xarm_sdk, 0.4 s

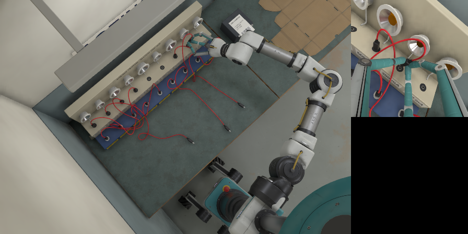R 731 -450 150, 83 9 -55, 11 -99 0, 7, tips 0 -16 196, -4 3 197, -8 1 200. Base. Camera 381 68 1525, 12 -13 -98, -76 -64 0
arm.set_servo_cartesian([730.8, -450.1, 149.6, 179.5, -56.7, 6.7])
arm.set_gripper_position(32)
arm.move_thumb(0.0, -15.7, 196.2)
arm.move_index(-3.8, 3.4, 197.2)
arm.move_middle(-8.2, 0.8, 200.4)
base.move(0.0, 0.0, 0.0)

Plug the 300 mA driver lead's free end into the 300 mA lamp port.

arm.set_servo_cartesian([734.4, -448.6, 147.2, 179.8, -58.0, 6.5])
arm.set_gripper_position(251)
arm.move_thumb(0.0, 11.3, 186.2)
arm.move_index(-36.8, -21.6, 173.2)
arm.move_middle(36.8, -21.2, 172.5)
base.move(0.1, 0.0, 0.0)
